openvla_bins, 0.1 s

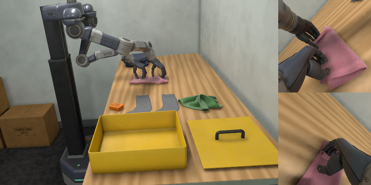R 137 -125 1909, -13 91 40, 98 17 -6, 48, tips 15 14 124, 21 77 125, 4 78 125, -12 80 122, -27 82 110. L 7 -114 1926, 10 92 37, -98 2 21, 20, tips 15 -31 124, 21 -66 125, 4 -66 125, -13 -61 122, -28 -62 109. Base. Camera 639, -8 -92 -38

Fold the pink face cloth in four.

130 129 128 128 128 128 136 128 128 128 128 129 128 129 129 129 128 128 128 128 128 128 126 128 128 128 126 126 57 128 128 128 128 128 128 128 128 128 128 128 128 128 128 128 128 128 128
